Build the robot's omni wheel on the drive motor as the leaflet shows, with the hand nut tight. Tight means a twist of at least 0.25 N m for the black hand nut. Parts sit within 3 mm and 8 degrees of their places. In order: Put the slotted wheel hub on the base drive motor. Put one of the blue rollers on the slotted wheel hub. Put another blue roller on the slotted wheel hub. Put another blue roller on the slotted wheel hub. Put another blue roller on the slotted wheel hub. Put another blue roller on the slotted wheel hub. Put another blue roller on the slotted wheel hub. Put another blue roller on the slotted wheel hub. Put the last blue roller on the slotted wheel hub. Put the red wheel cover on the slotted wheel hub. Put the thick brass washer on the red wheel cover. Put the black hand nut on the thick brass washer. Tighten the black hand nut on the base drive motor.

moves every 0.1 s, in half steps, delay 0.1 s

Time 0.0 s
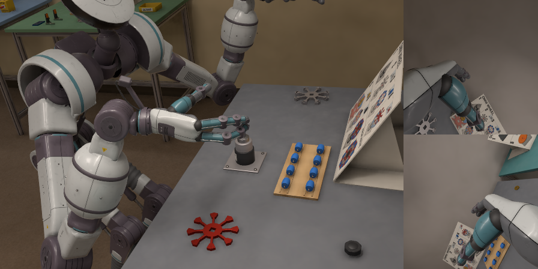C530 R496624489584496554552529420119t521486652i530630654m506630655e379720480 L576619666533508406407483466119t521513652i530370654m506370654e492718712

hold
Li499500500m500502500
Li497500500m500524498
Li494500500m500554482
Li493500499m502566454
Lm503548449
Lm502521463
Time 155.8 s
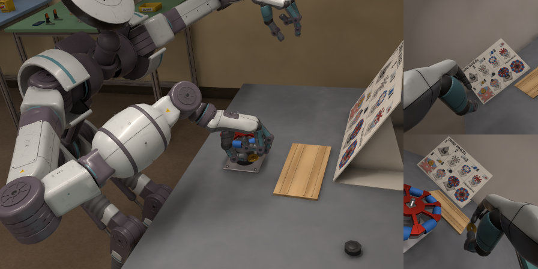C530 R511675515521597491597478491013t523534634i526579636m509556578e388653449 L554631614531595490418532548022t521471653i522413655m509445592e506624742

R493474604509490520500e589476516
R493476604509490520500e590478522
R492476603509490520500e592476527
R492486592507492516500e582484528
R494502574504496512500e565496524
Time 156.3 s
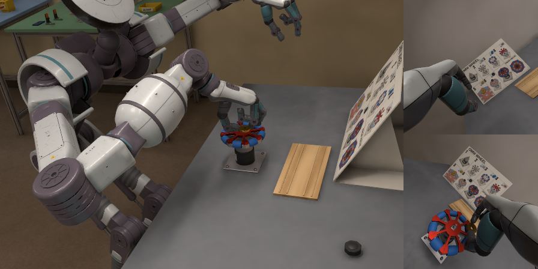C530 R508669544504600499600496499013t523534634i526579636m509556578e411647455 L554631614531595490418532548022t521471653i522413655m509445592e506624742

R496510547e540500516
R499506521
R500500504
Rt502510496i501489494
Rt502506497i501492496
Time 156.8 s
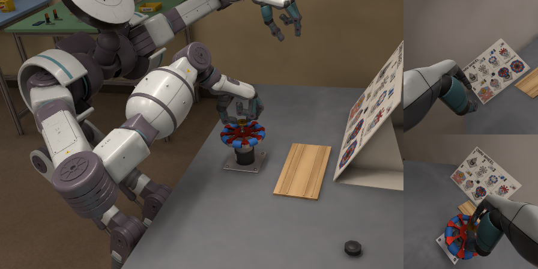C530 R508670548502600500600498499013t524534634i526579636m509556578e417647457 L554631614531595490418532548022t521471653i522413655m509445592e506624742

hold
hold
hold
R500502500
R498506499500498500500
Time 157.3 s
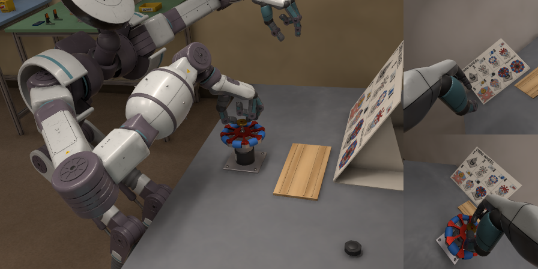C530 R508671548502600500600498499013t525534634i526579636m509556578e417647457 L554631614531595490418532548022t521471653i522413655m509445592e506624742

R497510501
R500508500
R500506500
R500506500
R500508500
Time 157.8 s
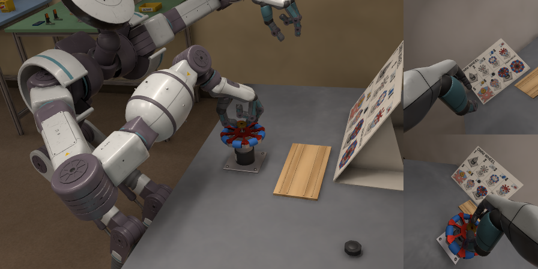C530 R508673548502600500600498500013t525534634i526579636m509556578e416649457 L554631614531595490418532548022t521471653i522413655m509445592e506624742

R500510500
R500512500t500507497
R500514500t500509497i502490496
R500514500t500510496i502489495
R500500500t501512495i502487494
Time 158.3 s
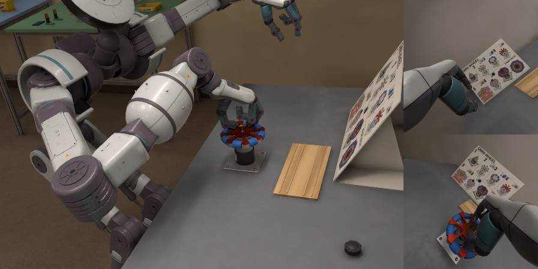C530 R508674548502600500600498499013t524534633i526580636m509556578e416650457 L553631614531595490418532548022t521471653i522413655m509445592e506624742

hold
hold
hold
hold
hold
R500492500t501508497i502490496
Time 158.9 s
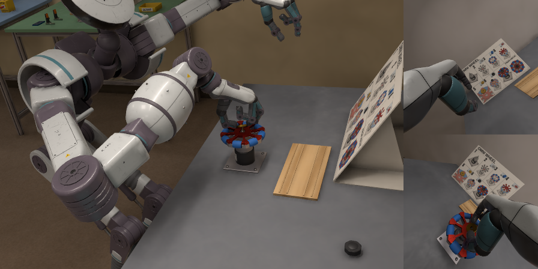C530 R508674548502600500600498500013t524534634i526580636m509556578e416650457 L554631614531595490418532548022t521471653i522413655m509445592e506624742

R500486500t500506498i501492497
R500488500
R500494500
hold
hold
